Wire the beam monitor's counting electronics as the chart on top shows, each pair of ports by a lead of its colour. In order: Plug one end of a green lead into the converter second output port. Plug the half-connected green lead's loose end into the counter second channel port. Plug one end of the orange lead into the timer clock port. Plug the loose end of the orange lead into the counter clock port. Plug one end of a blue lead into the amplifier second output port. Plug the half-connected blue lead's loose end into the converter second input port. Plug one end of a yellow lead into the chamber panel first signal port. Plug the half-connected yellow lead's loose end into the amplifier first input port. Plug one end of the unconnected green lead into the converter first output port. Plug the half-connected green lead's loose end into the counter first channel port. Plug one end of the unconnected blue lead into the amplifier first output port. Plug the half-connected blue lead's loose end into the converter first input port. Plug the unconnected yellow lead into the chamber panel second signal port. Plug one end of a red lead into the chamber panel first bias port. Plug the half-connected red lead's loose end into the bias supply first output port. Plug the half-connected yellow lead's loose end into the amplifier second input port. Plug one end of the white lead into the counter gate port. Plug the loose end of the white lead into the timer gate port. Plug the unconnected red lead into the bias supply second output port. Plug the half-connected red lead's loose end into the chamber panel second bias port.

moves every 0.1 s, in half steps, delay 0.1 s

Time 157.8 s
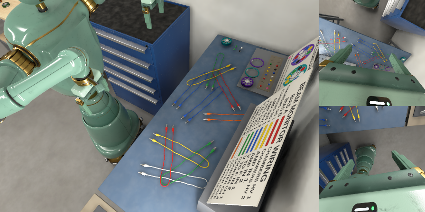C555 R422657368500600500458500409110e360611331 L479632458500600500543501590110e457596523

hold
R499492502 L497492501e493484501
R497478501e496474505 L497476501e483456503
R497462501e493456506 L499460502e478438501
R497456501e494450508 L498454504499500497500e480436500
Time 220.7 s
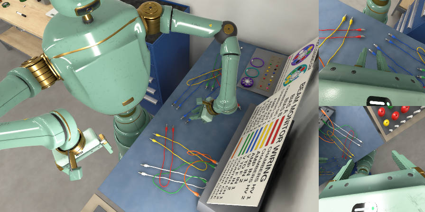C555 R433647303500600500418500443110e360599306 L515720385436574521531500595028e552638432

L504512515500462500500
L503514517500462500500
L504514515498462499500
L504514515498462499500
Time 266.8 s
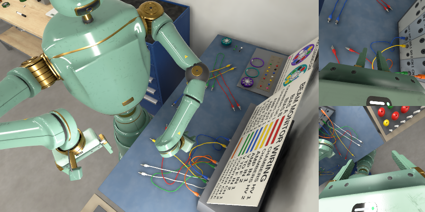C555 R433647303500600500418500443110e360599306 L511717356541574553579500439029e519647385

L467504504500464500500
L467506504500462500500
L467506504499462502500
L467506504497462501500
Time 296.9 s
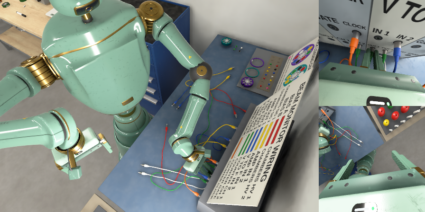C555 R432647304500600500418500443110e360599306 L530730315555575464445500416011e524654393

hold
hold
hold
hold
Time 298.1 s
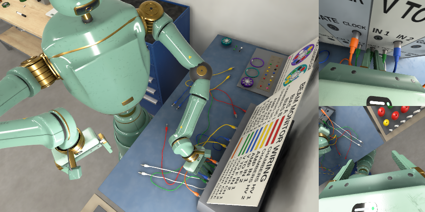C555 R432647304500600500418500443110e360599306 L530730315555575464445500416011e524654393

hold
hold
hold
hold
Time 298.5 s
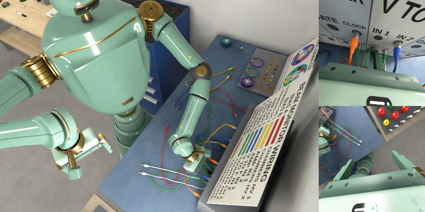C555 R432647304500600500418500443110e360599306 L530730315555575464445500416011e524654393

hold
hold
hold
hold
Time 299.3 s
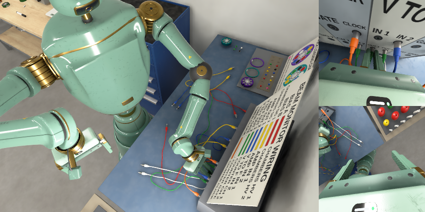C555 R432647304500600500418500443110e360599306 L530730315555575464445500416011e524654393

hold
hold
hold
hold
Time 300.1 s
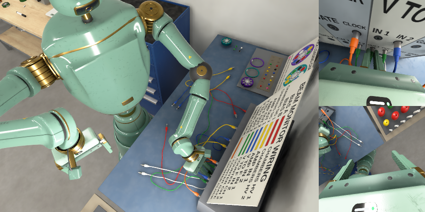C555 R432647304500600500418500443110e360599306 L530730315555575464445500416011e524654393

hold
hold
hold
hold
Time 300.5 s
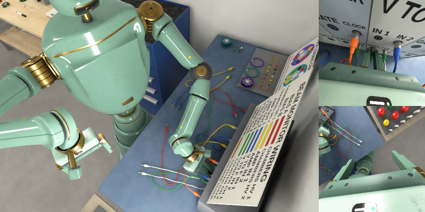C555 R432647304500600500418500443110e360599306 L530730315555575464445500416011e524654393

hold
hold
hold
hold
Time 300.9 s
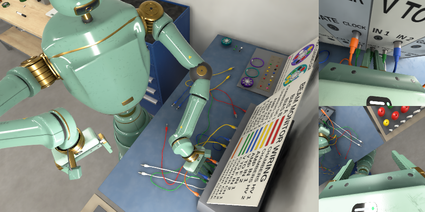C555 R432647304500600500418500443110e360599306 L530730315555575464446500416011e524654393

hold
hold
hold
hold
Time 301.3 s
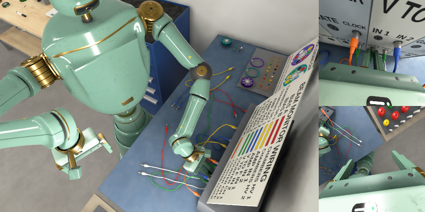C555 R432647304500600500418500443110e360599306 L530730315555575464446500416011e524654393

hold
hold
hold
hold
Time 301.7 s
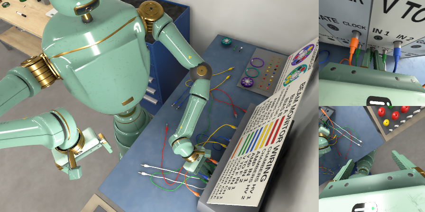C555 R432647304500600500418500443110e360599306 L530730315555575464446500416011e524654393

hold
hold
hold
hold
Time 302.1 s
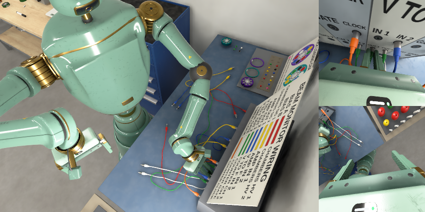C555 R432647304500600500418500443110e360599306 L530730315555575464446500416011e524654393

hold
hold
hold
hold
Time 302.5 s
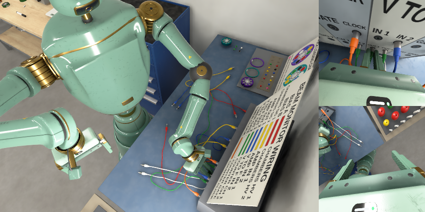C555 R432647304500600500418500443110e360599306 L530730315555575464446500416011e524654393

hold
hold
L508500497
L502500501497500496517
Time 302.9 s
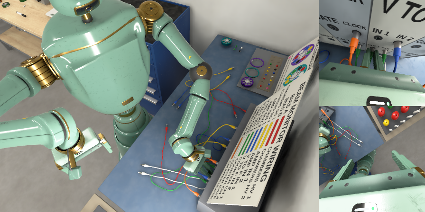C555 R432647304500600500418500443110e360599306 L530730315555575464446500416011e524654393

hold
L497500501
hold
L496496505
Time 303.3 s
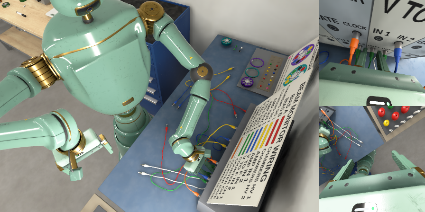C555 R433647303500600500418500443110e360599306 L530730315556574463446500416028e524654393

L486482511500502500500e513484501
L474462519500504500500
L461446526500506500500
L453438533502508501500
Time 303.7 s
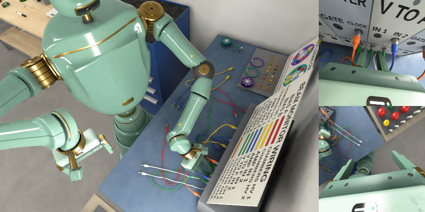C555 R433647303500600500418500443110e360599306 L526724318556574462444500417028e528650394

L452434537502510501500
L455438543500514500500
L469456556500524500500
L486476568501532498500
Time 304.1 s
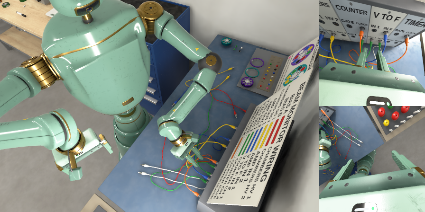C555 R433647303500600500418500443110e360599306 L516711326551574456435499424028e536644400

L501496573499536497500
L512508574498538499500
L514514573500540500500
L514514573500540500500
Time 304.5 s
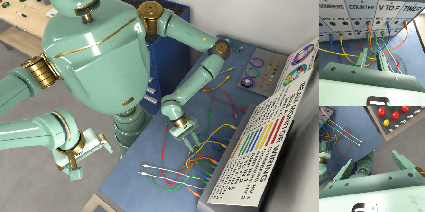C555 R433647303500600500418500443110e360599306 L517710341538573443417500444028e547641418

L513514572498538499500
L514514573498538499500
L514514573498540499500
L513514572497538501500e512484612
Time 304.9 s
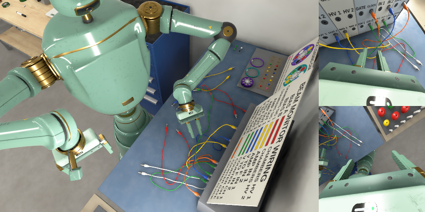C555 R433647303500600500418500443110e360599306 L519713355523572434406500467028e552639434

L512514574499538502500e502490618
L514514573499540502500e494488612
L513514570497538501500e487486598
L515512571497538501500e483482587
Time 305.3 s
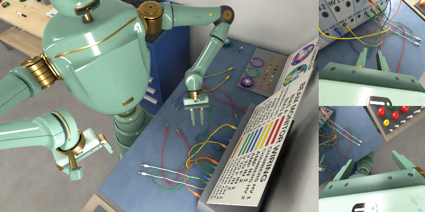C555 R433647304500600500418500443110e360599306 L522716372501570429400500499028e552635463

L514512573497540501500
L514512573497538501500
L517512572499538502500
L516512569499538502500
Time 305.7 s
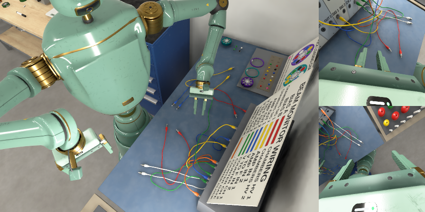C555 R433647303500600500418500443110e360599306 L525719388481569430404501527028e548629476

L515514571499538502500
L513518575501538503500
L515514571500538504500
L516512569500538504500
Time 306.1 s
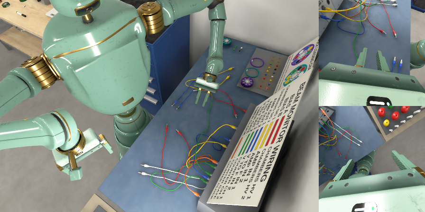C555 R433647304500600500418500443110e360599306 L528722403461567438416500554028e545629483

L514512569499538502500e496504505
L514514569499538502500e498506499
L517512568499540502500e504506486
L518512566498538504500e506506483
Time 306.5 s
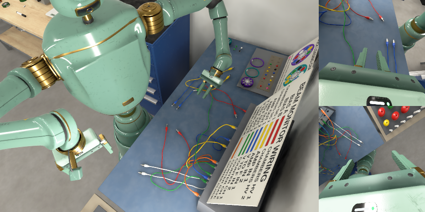C555 R433647303500600500418500443110e360599306 L531725419444566451434500575028e545630483

L515512567500538504500e506512483
L514514569501540503500e503518484
L513516566499540502500
L511522561498536504500
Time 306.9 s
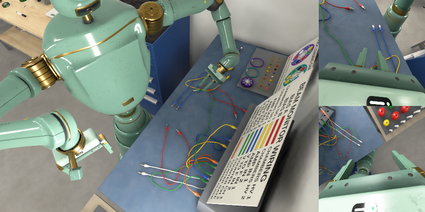C555 R433647303500600500418500443110e360598306 L534728434431565469459500591028e546632480

L504532539499530502500
L492542521500524500500e506538472
L489536508500514500500e501536485
L492520503500506500500e497522496
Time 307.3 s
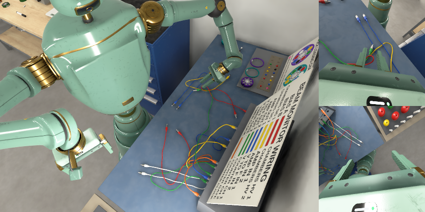C555 R433647303500600500418500443110e360599306 L534734442426564483477500597028e547637476

L497508501e497510501
hold
hold
hold
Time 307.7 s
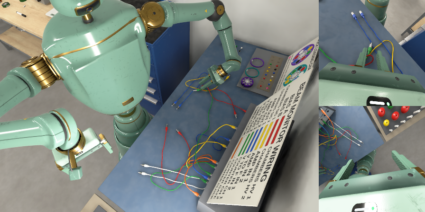C555 R433647303500600500418500443110e360599306 L533737442425564485480500598028e547640475

hold
hold
hold
hold
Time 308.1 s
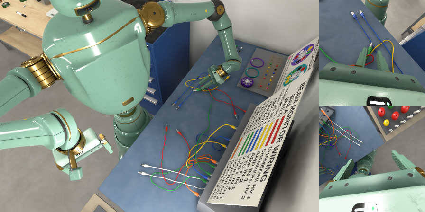C555 R433647303500600500418500443110e360599306 L533737442425564485480500598028e547640475

hold
hold
hold
hold
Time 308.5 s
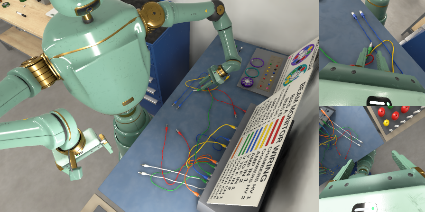C555 R433647303500600500418500443110e360599306 L533737442425564485480500598028e547640475

hold
hold
hold
hold
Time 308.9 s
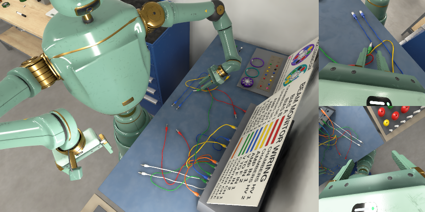C555 R433647303500600500418500443110e360599306 L533737442425564485480500598028e547640475

hold
hold
hold
hold
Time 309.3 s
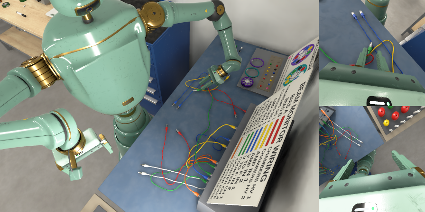C555 R433647303500600500418500443110e360599306 L533737442425564485480500598028e547640475

L498498499500500500503
L496500498
L495502497500498500495
L491502496
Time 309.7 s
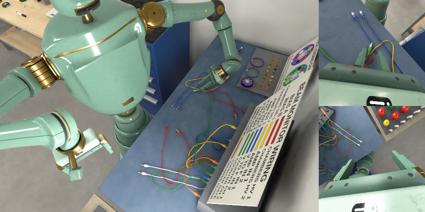C555 R433647303500600500418500443110e360599306 L533737442425565484480500598029e547640475

L489500495501498498500
L489502495501498498500
L491502496501496498497
L491502496
